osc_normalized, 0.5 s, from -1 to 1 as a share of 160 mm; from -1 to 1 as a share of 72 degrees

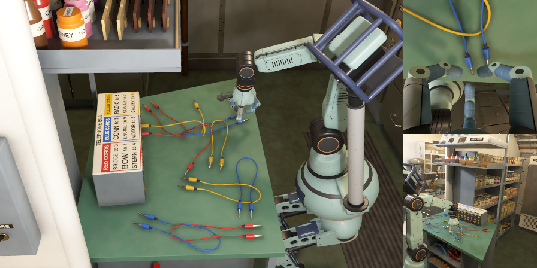R 303 -72 51, -3 -17 -98, -29 -94 17, 28, tips 0 -22 133, 19 11 133, -19 11 133. Base. Camera 521 1277 1112, -4 -76 -65, -100 3 2

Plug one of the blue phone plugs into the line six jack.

[0.009, 0.002, -0.057, 0.003, -0.003, 0.009, 0.53, 0.000, -0.019, 0.000, 0.018, 0.006, 0.000, -0.014, 0.009, 0.000, 0.000, 0.000, 0.000]
